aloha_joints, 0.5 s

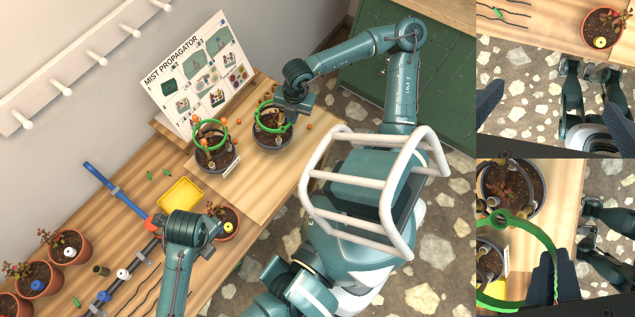R joints 138 48 -116 119 -56 87 -45, 351 -189 348, -1 1 -100, -95 -31 1, 6. L joints 134 69 -89 123 129 -115 63, 280 280 422, 0 0 -100, 0 -100 0, 110. Torso joints 427. Base. Camera 65 314 1258, 33 -29 -90, -77 -64 -7
[2.341, 1.203, -1.556, 2.141, 2.246, -2.002, 1.098, 1.00, 2.417, 0.846, -2.016, 2.081, -0.983, 1.522, -0.793, 0.05, 0.427, 0.000, 0.000, 0.000]

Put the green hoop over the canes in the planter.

[2.342, 1.201, -1.555, 2.139, 2.248, -2.004, 1.099, 1.00, 2.369, 0.933, -2.101, 1.943, -1.101, 1.555, -0.952, 0.00, 0.426, 0.000, 0.000, 0.000]
